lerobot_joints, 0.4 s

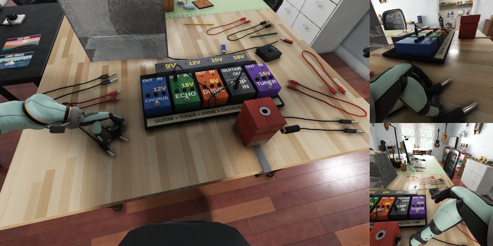R joints 97 131 -80 124 -67 44 -154, 440 -372 270, 18 62 -76, 96 -27 0, 81, tips 13 -10 103, 18 89 104, 3 90 105. L joints 73 82 -88 105 -36 37 132, 450 205 0, -41 -49 -77, -77 64 0, 16, tips 14 -18 90, 14 -57 92, 6 -37 62. Torso joints 164. Base. Head -1 44. Camera 191 -2 473, 54 -2 -84, -2 -100 1
{"right_j1.pos": 97.3, "right_j2.pos": 131.0, "right_j3.pos": -79.7, "right_j4.pos": 124.0, "right_j5.pos": -67.3, "right_j6.pos": 43.8, "right_j7.pos": -153.5, "right_grip.pos": 100, "right_thumb_x.pos": 12.6, "right_thumb_y.pos": -10.4, "right_thumb_z.pos": 103.3, "right_index_x.pos": 17.8, "right_index_y.pos": 89.0, "right_index_z.pos": 104.3, "right_middle_x.pos": 3.4, "right_middle_y.pos": 89.6, "right_middle_z.pos": 105.3, "left_j1.pos": 72.6, "left_j2.pos": 81.6, "left_j3.pos": -88.1, "left_j4.pos": 104.6, "left_j5.pos": -36.3, "left_j6.pos": 36.8, "left_j7.pos": 132.1, "left_grip.pos": 20, "left_thumb_x.pos": 13.6, "left_thumb_y.pos": -18.4, "left_thumb_z.pos": 90.4, "left_index_x.pos": 14.2, "left_index_y.pos": -57.4, "left_index_z.pos": 91.6, "left_middle_x.pos": 5.6, "left_middle_y.pos": -36.6, "left_middle_z.pos": 62.3, "t1.pos": 163.5, "forward.pos": 0.0, "left.pos": 0.0, "turn_left.pos": 0.0, "pan.pos": -1.4, "tilt.pos": 44.1}

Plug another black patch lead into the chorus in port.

{"right_j1.pos": 97.3, "right_j2.pos": 131.0, "right_j3.pos": -79.7, "right_j4.pos": 124.0, "right_j5.pos": -67.3, "right_j6.pos": 43.8, "right_j7.pos": -153.5, "right_grip.pos": 100, "right_thumb_x.pos": 12.6, "right_thumb_y.pos": -10.3, "right_thumb_z.pos": 103.3, "right_index_x.pos": 17.8, "right_index_y.pos": 89.0, "right_index_z.pos": 104.3, "right_middle_x.pos": 3.4, "right_middle_y.pos": 89.6, "right_middle_z.pos": 105.3, "left_j1.pos": 72.1, "left_j2.pos": 82.2, "left_j3.pos": -87.9, "left_j4.pos": 105.0, "left_j5.pos": -36.1, "left_j6.pos": 36.9, "left_j7.pos": 131.5, "left_grip.pos": 13, "left_thumb_x.pos": 14.6, "left_thumb_y.pos": -22.5, "left_thumb_z.pos": 90.4, "left_index_x.pos": 14.2, "left_index_y.pos": -55.4, "left_index_z.pos": 91.0, "left_middle_x.pos": 5.9, "left_middle_y.pos": -36.6, "left_middle_z.pos": 62.3, "t1.pos": 163.5, "forward.pos": 0.0, "left.pos": 0.0, "turn_left.pos": 0.0, "pan.pos": -1.4, "tilt.pos": 44.1}
